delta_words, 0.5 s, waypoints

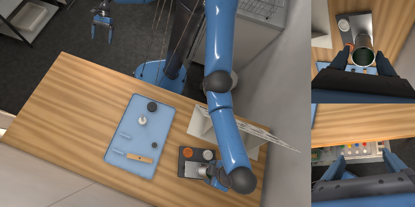R -276 797 675, -19 71 -68, -96 1 27, 94. L 273 706 -62, 0 100 0, -40 0 -92, 66. Base. Camera 1761, 6 95 32, 100 -6 0

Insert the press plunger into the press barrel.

R right 1 L left 1 up 37 tipaway 0 B500500500
